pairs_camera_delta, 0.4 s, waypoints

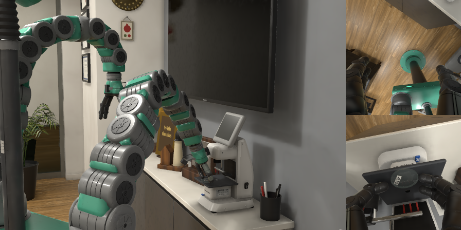R 150 273 1631, 34 90 28, -26 -20 95, 55, tips 0 -36 134, 12 36 139, -12 36 136. L -234 9 1528, -1 99 12, 74 8 -67, 126, tips 0 75 145, 12 -74 147, -12 -74 147. Camera 595, 1 -99 -12

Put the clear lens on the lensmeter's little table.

R: position x=-1 y=+0 z=+0 rotation rx=-0.2 ry=+0.1 rz=-0.3 grip=+4 thumb thumb_x=+0 thumb_y=+0 thumb_z=+1 index index_x=+0 index_y=+8 index_z=+5 middle middle_x=+0 middle_y=+0 middle_z=+1 | L: position x=+0 y=+0 z=+0
